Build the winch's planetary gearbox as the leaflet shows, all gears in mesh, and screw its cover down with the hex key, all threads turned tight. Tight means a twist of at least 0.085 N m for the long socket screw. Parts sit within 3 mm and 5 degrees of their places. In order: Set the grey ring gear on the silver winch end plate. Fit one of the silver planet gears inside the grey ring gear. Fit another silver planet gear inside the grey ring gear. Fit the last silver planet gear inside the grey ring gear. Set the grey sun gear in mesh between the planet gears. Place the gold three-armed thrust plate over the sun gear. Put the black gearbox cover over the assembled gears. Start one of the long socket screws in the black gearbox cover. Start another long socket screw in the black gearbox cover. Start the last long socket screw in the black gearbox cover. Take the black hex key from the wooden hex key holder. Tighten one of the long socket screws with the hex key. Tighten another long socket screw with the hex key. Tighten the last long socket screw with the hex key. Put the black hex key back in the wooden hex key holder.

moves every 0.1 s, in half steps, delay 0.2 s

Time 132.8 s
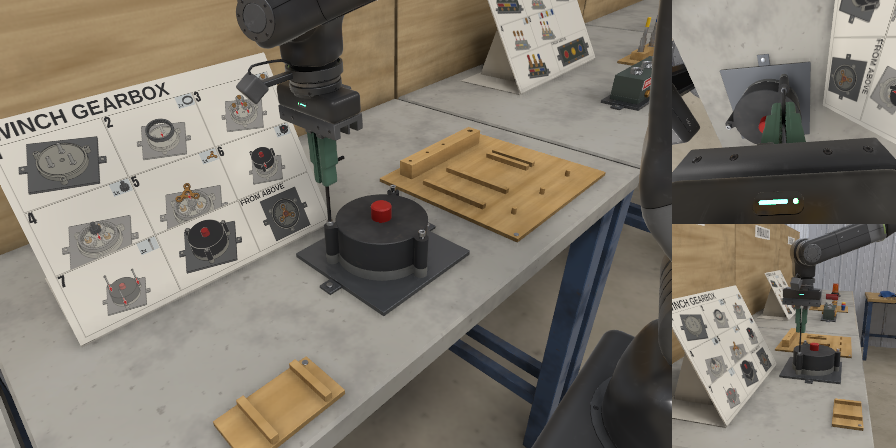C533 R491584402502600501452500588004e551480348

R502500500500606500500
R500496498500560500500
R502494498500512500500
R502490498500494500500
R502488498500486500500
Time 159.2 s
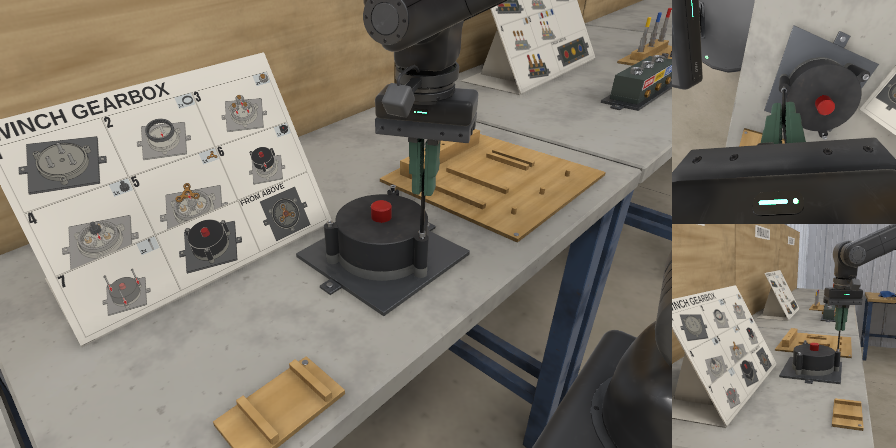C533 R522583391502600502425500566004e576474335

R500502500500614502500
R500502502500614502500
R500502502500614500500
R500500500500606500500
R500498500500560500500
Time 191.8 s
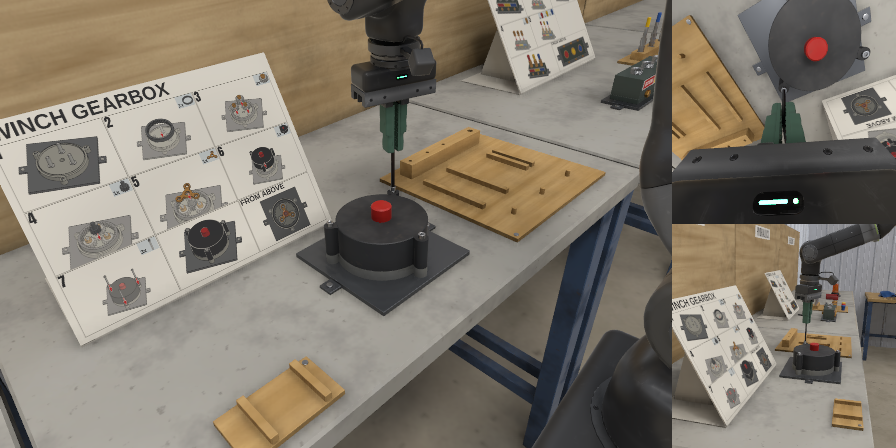C533 R516583424500600503401501484004e559479355

R502500500500614500500
R502500498500614500500
R502500498502614500500
R502500498500614500500
R500500498500614500500
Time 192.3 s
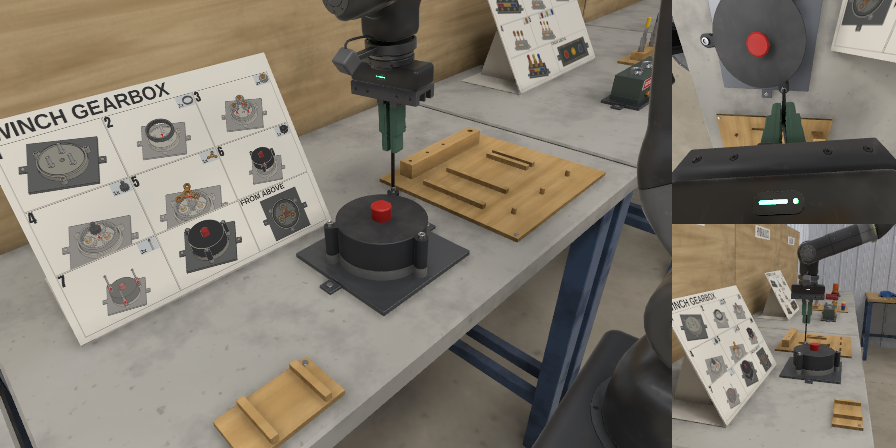C533 R516583424502600501440501580004e558479355

R500500498500614500500
R502500498500614500500
R502500498500606500500
R502496498500560500500
R500494498500512500500
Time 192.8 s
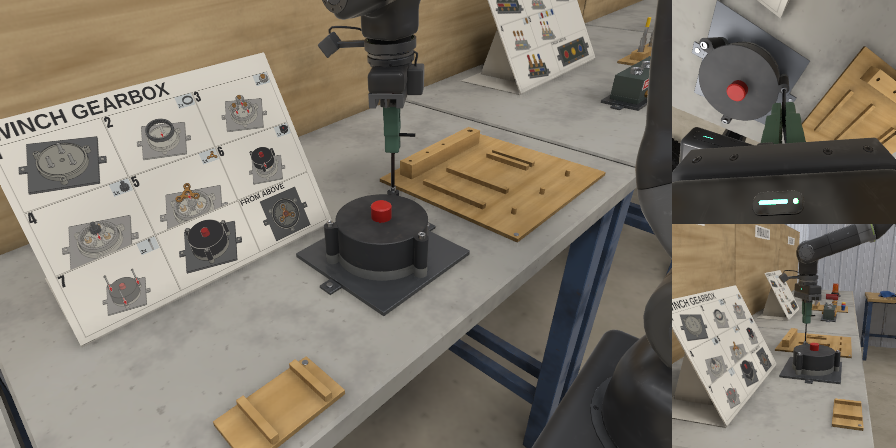C533 R516583424501600498551501586004e558480356

R500490498500494500500
R502488498500486500500
R502492498500452500500
R500496500500414500500
R500498500500398500500
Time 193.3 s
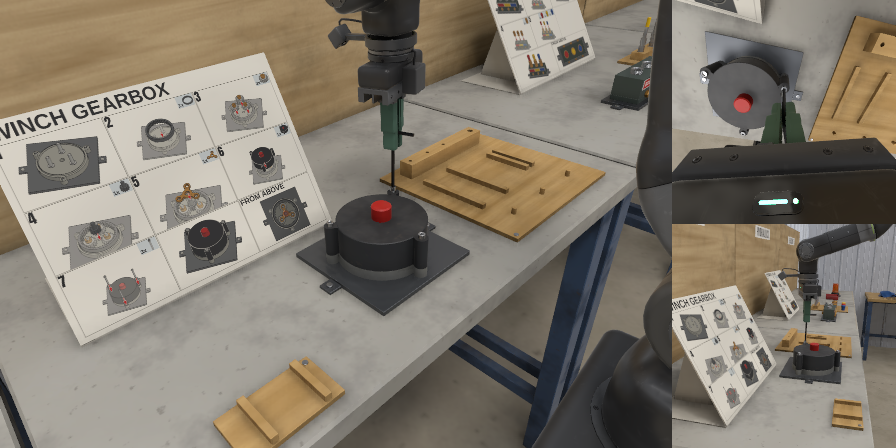C533 R516582424502600498548501588004e558479356

R502500498500394500500
R502500498500394502500
R502498498500394502500
R502498498500394500500
R500498498500394500500
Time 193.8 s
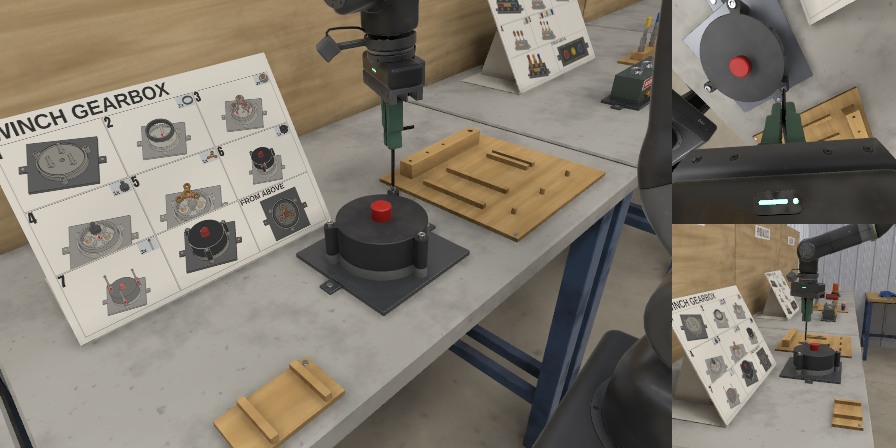C533 R516582424502600501445501584004e559479355

R500500500500394500500
R502500500500394500500
R502498498500394500500
R502498498500394500500
R502500498500394500500
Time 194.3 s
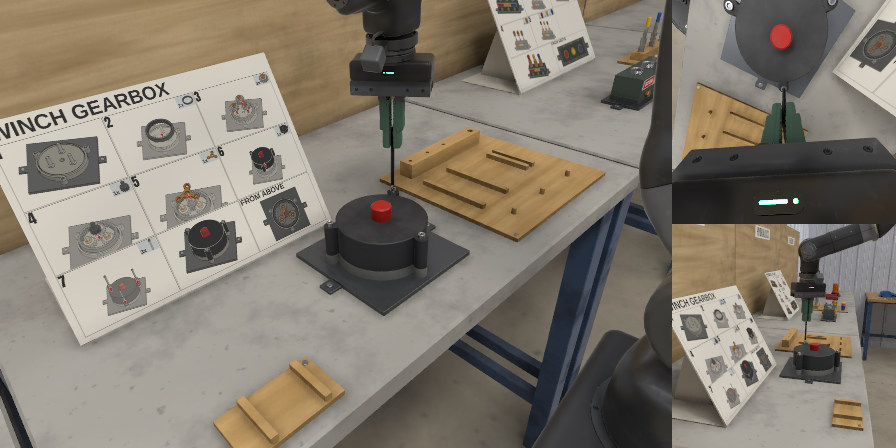C533 R516582424501600502400500507004e559479354

R502500498500394500500
R500498498500394502500
R500498498500394502500
R502498498500394500500
R502498498500394500500
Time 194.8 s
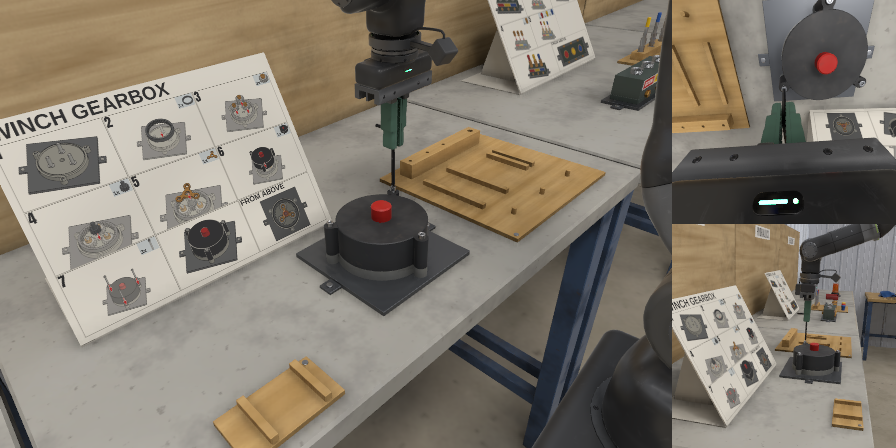C533 R516582424498600501441500419004e560479354

R500500500500394500500
R500500500502394500500
R500498498502394500500
R502498498500394500500
R502500498500394500500
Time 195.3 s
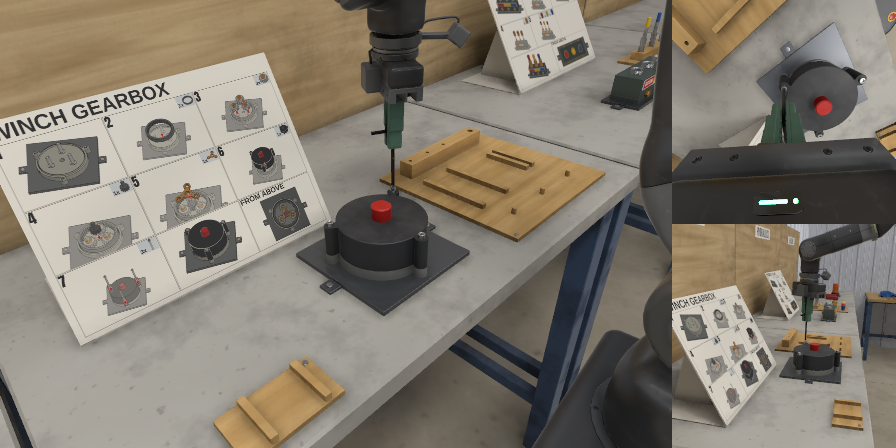C533 R516582424498600499538500407004e560479355

R500500498500394502500
R500498498500394502500
R502498500500402500500
R502500498500440500500
R500502498500480500500
